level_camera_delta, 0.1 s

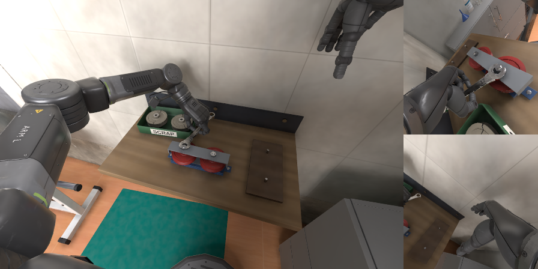R 248 151 341, 0 100 0, 24 0 97, 96, tips 15 -12 123, 21 106 124, 4 106 125, -13 107 122, -28 104 102. L -22 479 456, 6 100 1, -83 4 55, 6, tips 18 -31 108, 19 -59 107, 6 -45 63, -10 -43 56, -22 -42 51. Base. Head 14 46. Camera 1415, -1 73 68, 100 2 0

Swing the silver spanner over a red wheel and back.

R500500500 L500500500500500500494t501495498i501506497m500500500r500500500l500500500 B500500500
